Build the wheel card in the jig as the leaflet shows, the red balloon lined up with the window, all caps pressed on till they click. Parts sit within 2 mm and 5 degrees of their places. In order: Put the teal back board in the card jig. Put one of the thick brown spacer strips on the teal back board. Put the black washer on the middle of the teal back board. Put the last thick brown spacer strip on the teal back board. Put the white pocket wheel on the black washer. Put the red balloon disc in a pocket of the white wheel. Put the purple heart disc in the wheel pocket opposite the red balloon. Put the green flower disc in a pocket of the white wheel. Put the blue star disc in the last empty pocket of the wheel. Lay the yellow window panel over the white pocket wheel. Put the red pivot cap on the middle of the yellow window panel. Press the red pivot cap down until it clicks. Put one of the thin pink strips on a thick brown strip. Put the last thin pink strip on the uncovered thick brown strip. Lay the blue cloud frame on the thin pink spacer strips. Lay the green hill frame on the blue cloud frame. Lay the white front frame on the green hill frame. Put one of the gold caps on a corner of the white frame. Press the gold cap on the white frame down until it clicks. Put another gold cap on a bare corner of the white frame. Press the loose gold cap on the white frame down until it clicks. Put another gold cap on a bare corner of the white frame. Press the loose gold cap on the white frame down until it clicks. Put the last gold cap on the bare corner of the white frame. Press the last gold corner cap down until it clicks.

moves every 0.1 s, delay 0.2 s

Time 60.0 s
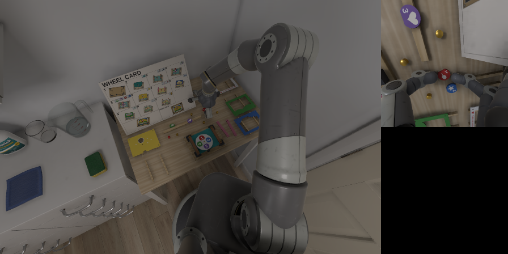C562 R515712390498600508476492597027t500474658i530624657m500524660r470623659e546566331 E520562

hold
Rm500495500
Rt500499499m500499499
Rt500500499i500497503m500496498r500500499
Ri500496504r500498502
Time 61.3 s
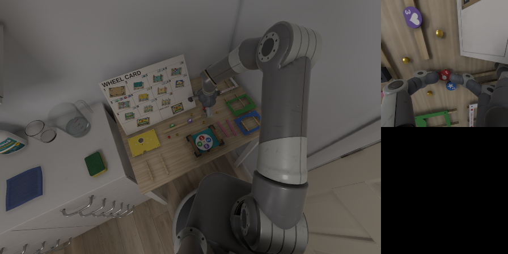C562 R515708390498600508476492597020t500477658i530613666m500520660r470614665e547563329 E520562

R516476472
R511486458500498500500
R495494456499488500500
R481498460498476499500e501489490
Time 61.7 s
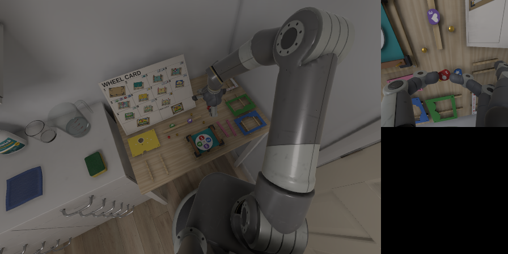C562 R520698376498600509473491596020t500477658i530613666m500520660r470612666e550551320 E520562

R480501467498466499500
R485501472499459499500
R490500475499457500500
R492500475499457500500
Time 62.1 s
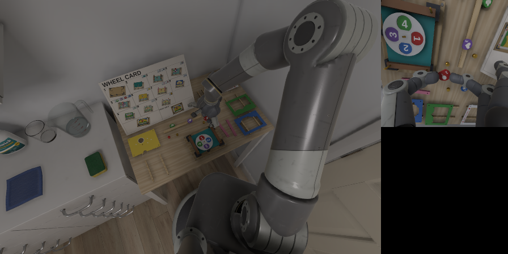C562 R513698363496600506432493573020t500477658i530613666m500520660r470612666e552547316 E520562

R493501475499459501500
R494501473500464501500
R495500470500478501500
R495501469500492501500
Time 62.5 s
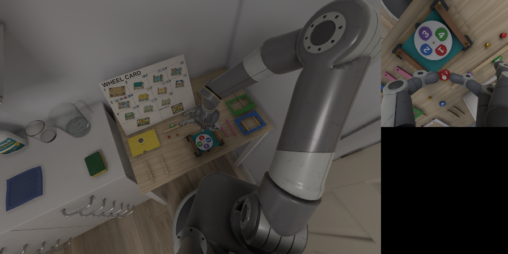C562 R510698352493600502402493519020t500477658i530613666m500520660r470612666e557547314 E520562

R497509480
R499515494499500500500
R500511500
hold
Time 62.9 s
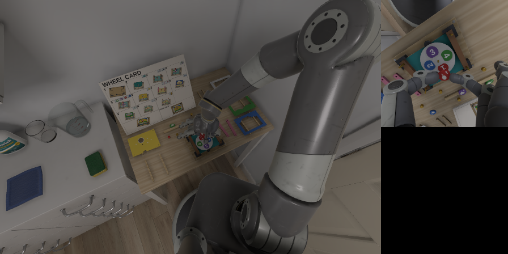C562 R508702343492600501401492512020t500477658i530613666m500520660r470612666e554546314 E520562

hold
hold
R500501501497499500500
R501502500493498500500
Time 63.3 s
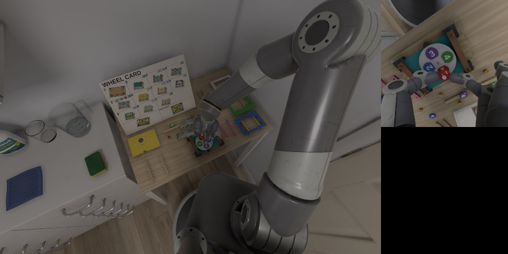C562 R508702343492600500401492512020t500477658i530613666m500520660r470612666e554547315 E520562

R501504500491498500500
R500505499491498501500
R499507499
R500508500
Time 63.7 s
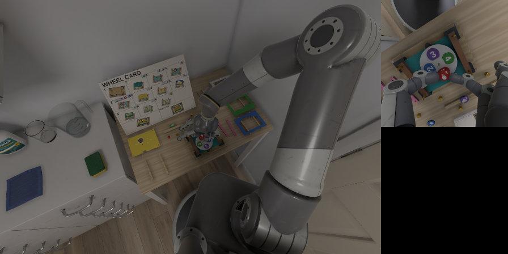C562 R508704342491599488401493510020t500477658i530613666m500520660r470612666e562554319 E520562

R500507500500500500500
R500505501
R500503502
R499501502
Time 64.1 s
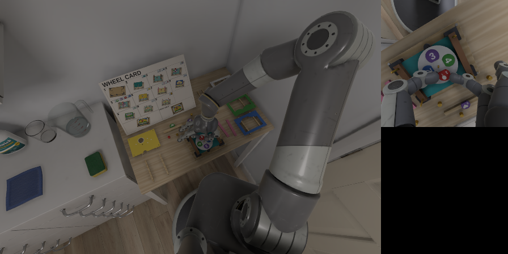C562 R508707343491599487401493510020t500477658i530613666m500520660r470612666e562557322 E520562

R500501501504500499500e494496498
R500500499507500499500
R500500498507500500500
R500500499505500500500
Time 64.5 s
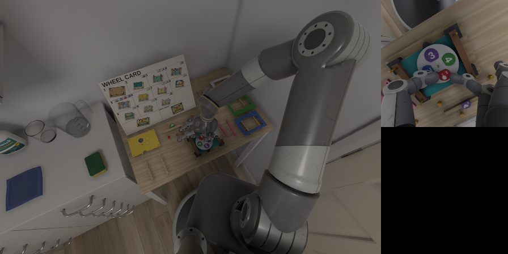C562 R508707343492599493401493509020t500477658i530613666m500521660r470612666e559555321 E520562

R500500500503500500500
hold
hold
hold
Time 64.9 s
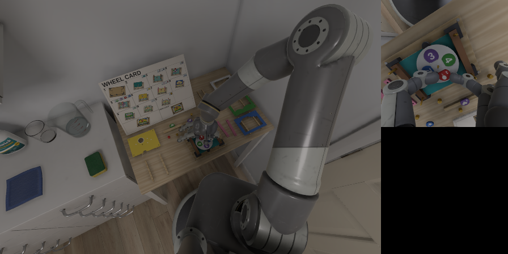C562 R508707343492600498401493509020t500477658i530613666m500521660r470612666e555552320 E520562

hold
hold
hold
Rt500501499i500499501
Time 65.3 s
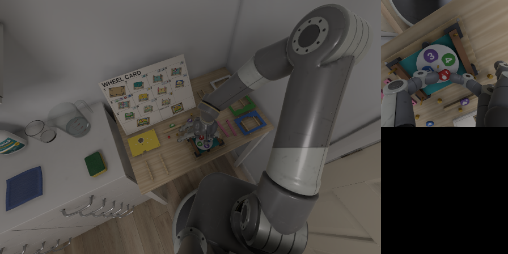C562 R508707343492600498401493509020t500477658i530613666m500521660r470612666e555552320 E520562

Rm500499500
Rt500499500i500501500m500501500
Rt500498500i500500499m500502500
Rt500496500m500504500
hold
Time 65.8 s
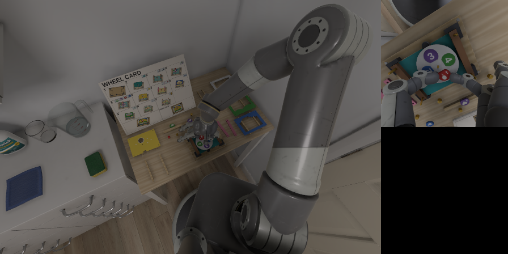C562 R508707343492600498401493509021t500477658i530613666m500521661r470612666e555552320 E520562

Rm500502500
Ri500501500
hold
R500499500
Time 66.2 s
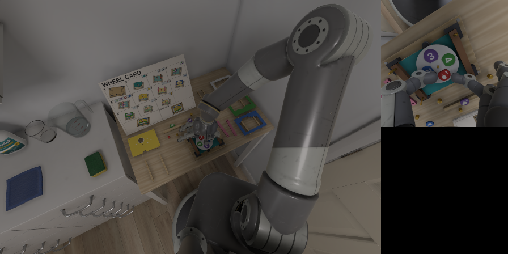C562 R508707343492600498401493509027t500473657i530612665m500524661r470612666e555552320 E520562

R500498500
R500497500i500502499r500502499
R500495500i500507495r500507495
R499490502500499500500i500509494r500509493
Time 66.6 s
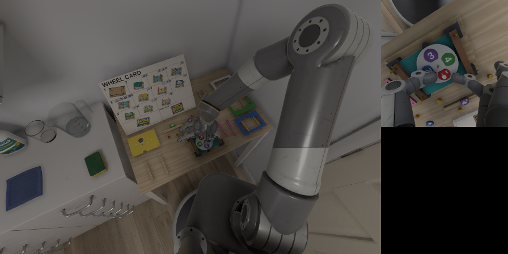C562 R508706343492600498401493509028t500473657i530613666m500524661r470613666e556552319 E520562

R496487506500497499500t500501500i500508494r500509493
R489490518501493498500i500505496
R482496532502488498500i500503498r500504497
R477500540502484497500i500502498
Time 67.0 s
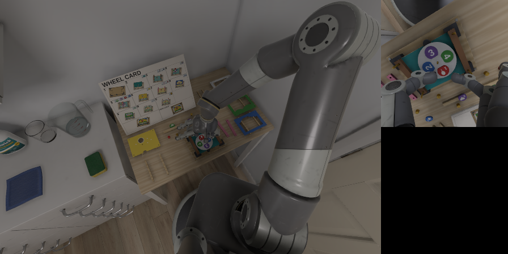C562 R507702346493600498400494505028t500473657i530622659m500524661r470622659e556551318 E520562

R476500542502482497500r500501499
R478500537501484497500
R482502530501487497500i500503497
R488506521502492499500
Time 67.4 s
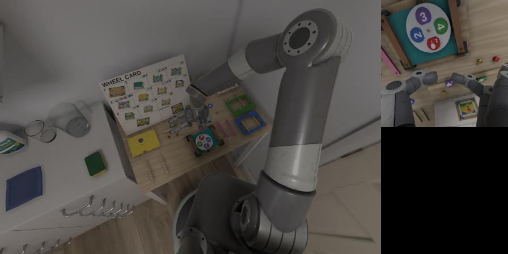C562 R496702365499600499402498478027t500474657i530621660m500524661r470624657e551559326 E520562

R494511511501497500500
R499509504501499500500
hold
hold
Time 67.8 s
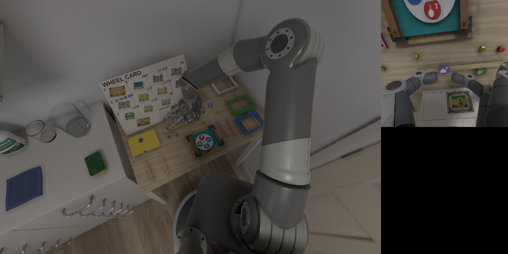C562 R493705371500600499404500471027t500474657i530622660m500524661r470625657e548565330 E520562

Ri500504496
R500500500
hold
R500502500i500503497
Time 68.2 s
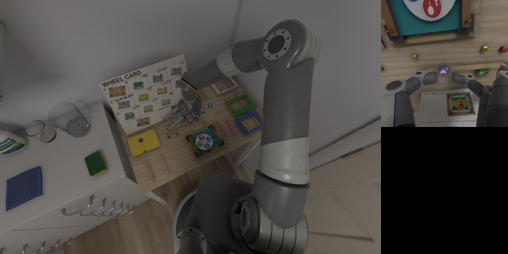C562 R493705371500600500404500470027t500474657i530622660m500524661r470625657e548565330 E520562

R500506500
R500510500
R500511500
R500509500i500503497
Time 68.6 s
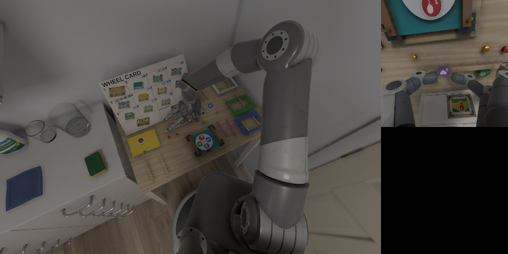C562 R493709371500600500404500470027t500474657i530621660m500524661r470625657e547566331 E520562

R500505500
hold
Ri500503497
hold
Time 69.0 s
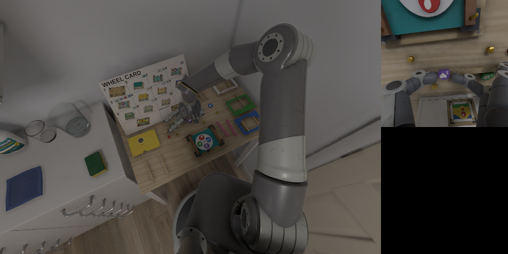C562 R493711371500600500404500471027t500474657i530620662m500524661r470625657e546568332 E520562

Rt500505500i500505496m500494499
hold
R500501500
Rt500500501m500499500
Rt500500499i500501499m500497498r500498502
Ri500498501r500494505
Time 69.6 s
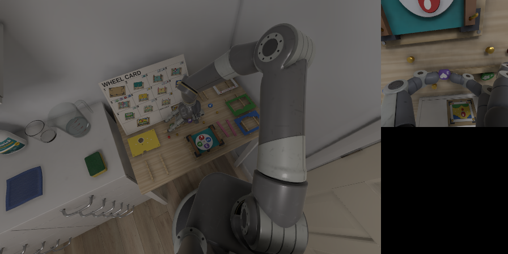C562 R493711371500600500404500470020t500477658i530623659m500521660r470625657e546568332 E520562

Rt500501499i500497503m500496499r500493506
Ri500497502m500497499r500494505
R500499499r500494504
R500497499i500499500r500495503
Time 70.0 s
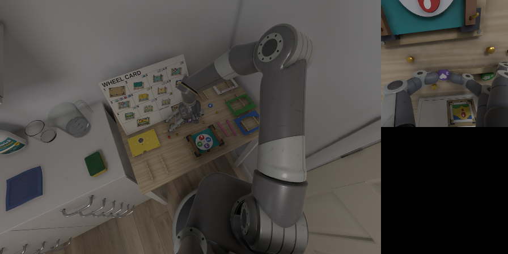C562 R493711371500600500404500470020t500476658i530618663m500520660r470618662e546568332 E520562

R501494500t500502499i500495503r500496503
R501488500
R501482498500503500500
R504476493500512500500
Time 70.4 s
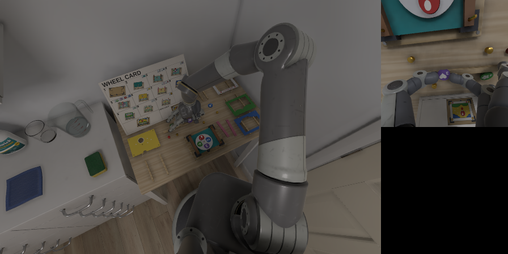C562 R493709371500600501404500470020t500476658i530615664m500520660r470614665e547566331 E520562

R507477488500522500500i500498501m500498499r500498501
R509487483499533500500e502481487
R511496481499541500500e498485489
R512500481500544500500
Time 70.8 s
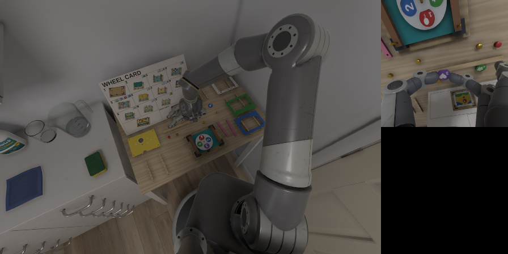C562 R495700367500600501400500495020t500476658i530612666m500520660r470612667e548557325 E520562

R511500481500544500500
R510500481499544500500
R509500482499545500500
R510500483500545500500
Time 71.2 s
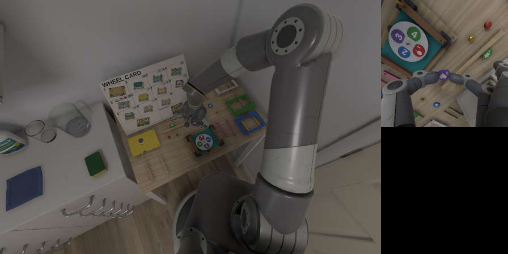C562 R500699358500600501419500559020t500476658i530611666m500520660r470611667e544550319 E520562

R510499483500544500500
R509499483500544500500
R509500484500545500500
R510500483500544500500
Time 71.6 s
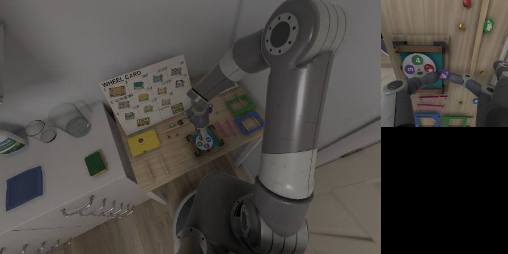C562 R504699351500600500476500597020t500476658i530611666m500520660r470611667e538544314 E520562

R510500482500544500500
R510500482500544500500
R510500482500543500500e492493490
R510500483500541500500e493494491
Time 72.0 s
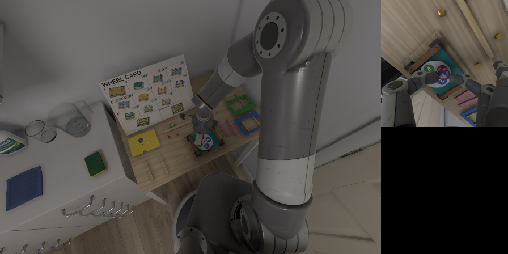C562 R508699343500600501544499590020t500476658i530611666m500520660r470611667e531540308 E520562

R510500483500537500500
R509500484500531500500
R507502487500523500500
R505506492500515500500
